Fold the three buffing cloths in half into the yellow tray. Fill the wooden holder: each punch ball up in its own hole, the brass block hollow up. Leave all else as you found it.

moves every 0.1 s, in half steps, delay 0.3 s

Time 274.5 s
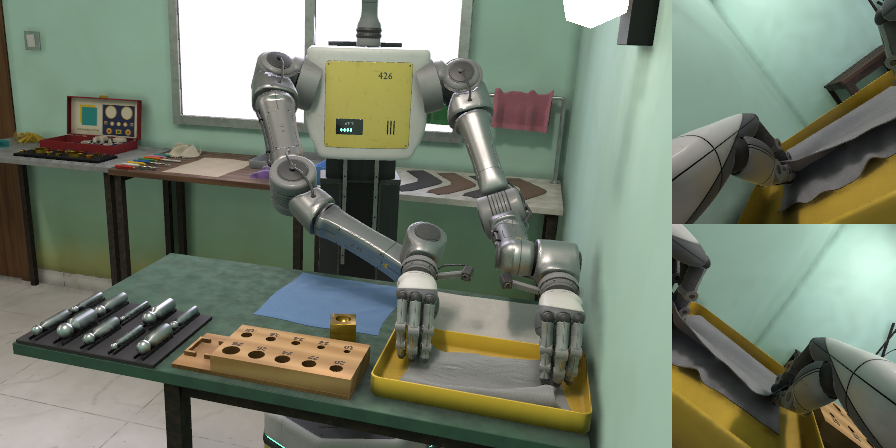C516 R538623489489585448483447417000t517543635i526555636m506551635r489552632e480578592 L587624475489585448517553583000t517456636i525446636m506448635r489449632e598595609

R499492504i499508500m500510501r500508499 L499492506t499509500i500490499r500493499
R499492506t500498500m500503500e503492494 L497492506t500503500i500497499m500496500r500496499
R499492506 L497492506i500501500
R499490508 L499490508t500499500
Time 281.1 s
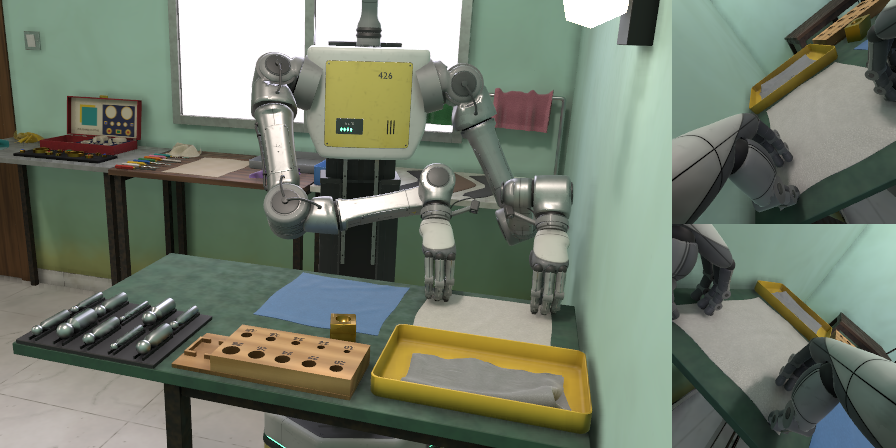C516 R560627566500600495492495400034t513520634i525569636m506571635r489573631e476597608 L606627553499600497521503598032t514479635i525431636m506429635r489429631e623613657

R498504500496500499500i500494500m500495500r500496500 L498502502i500506500m500505500r500505500
R498504502494500499500i500494500m500495500r500496500 L498502502496500501500i500507500m500505500r500505500
R498504502494500501500i500493500m500495500r500496500 Li500507500m500505500r500505500
Ri500493499m500494500r500496500 L498504502496500501500i500507499m500505500r500505500
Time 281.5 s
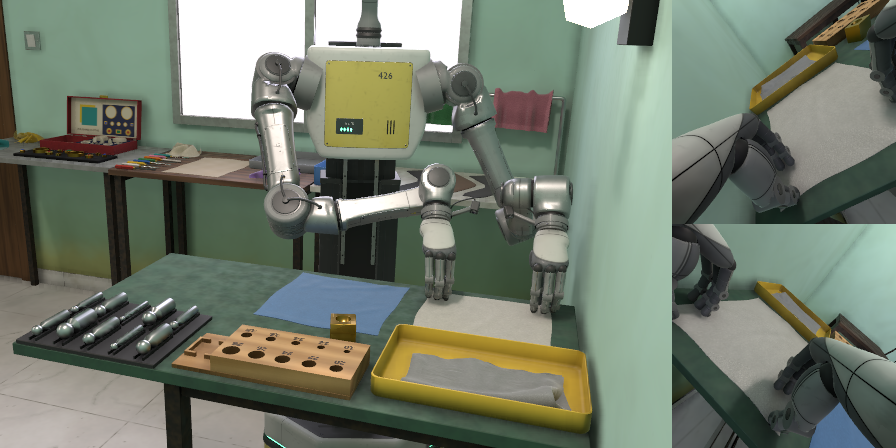C516 R560627566499600494492494401029t513519634i525562636m506566636r489569631e477597607 L606627552499600496521504598028t513480635i525438636m506435635r489434631e622614657

Ri500494499m500494500r500496500 Li500506499m500505500r500505500
Ri500496499m500494500r500496500 Lm500505500r500505500
Rm500494500r500496500 L496504499m500505500r500505500
Rt501509499i500499499m500499499r500494500 Lt501494500r500505500
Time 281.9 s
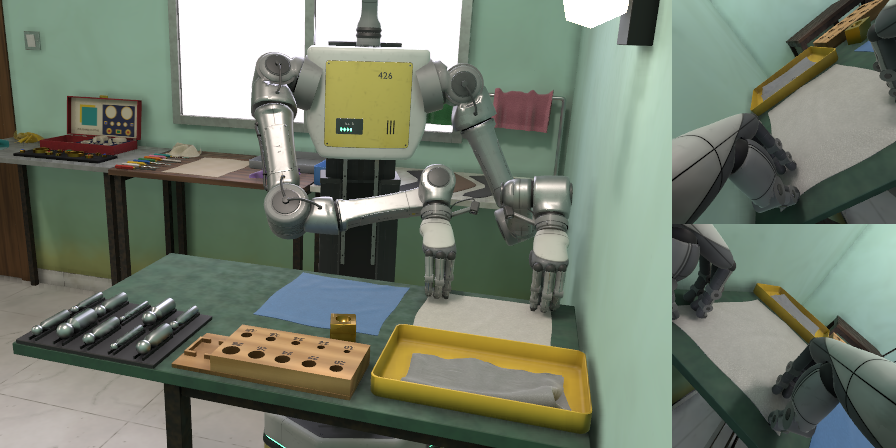C516 R560626566499600492492492401020t513519634i525554636m506558636r489563631e476597608 L606627553499600494521506598019t514480635i525447635m506442636r489441631e622614658

Rt502514499i499496499m500499499r500492500 Lt502488499i499501500m500501499
Rt502519497i498495498m500498498r500493500 Lt502483497i499504498m500502498
Rt502520496i498495498 Lt503478496i498506498m500504498
Rt501516497m500496499 Lt502483496
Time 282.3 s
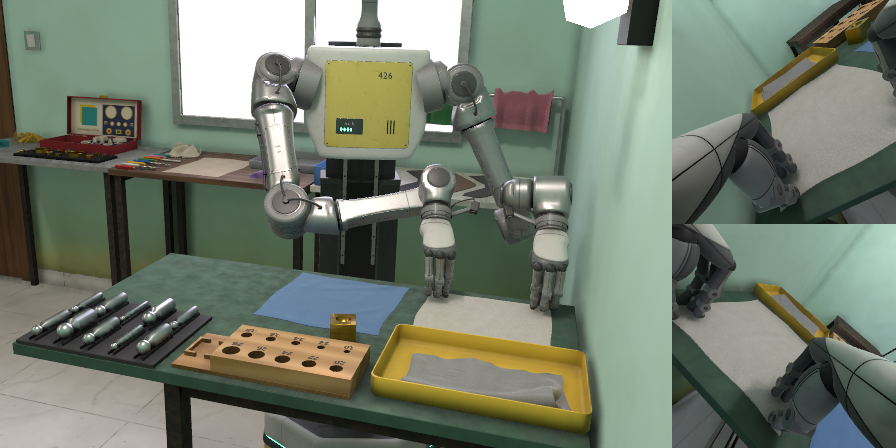C516 R560627566499600492492492401015t514520634i524550634m506553635r489557631e476597608 L606627553499600494521506598015t514479635i525450634m506447636r489447632e622614658

Rt500509498i500498499 Lt500502501i501495502m500500501
Rt500507499 Lt500500501m500498501
Rt500507498m500498499 Lt500495499i500499500m500499500
Rt500507498 Lt500500502i500499501m500500501
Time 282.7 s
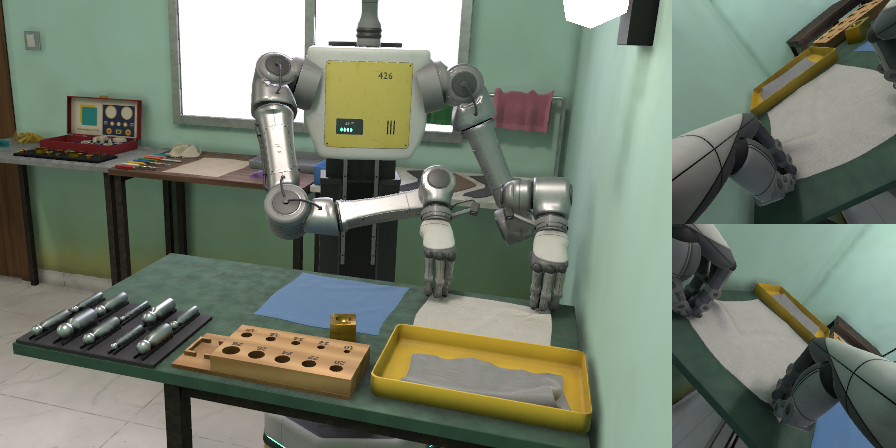C516 R560627566499600492492492401000t516535632i523546633m506550634r489552631e476597608 L606627552499600494521507598000t516464632i524453633m506451634r489449631e622614658

Rt500507498i499498499m500499500 Lt500497502i501492502m500489501r500491500
Rt499501500i501507502m500508502r500508502 Lt500500502i501485502m500486501r500485501
Rt498489501i503522504m500521503r500520502 Lt499505501i501483501m500486500r500481501
R498498500502500498500t497481502i503533503m500534503r500530501 Lt498510500i500482501m500487500r500491499
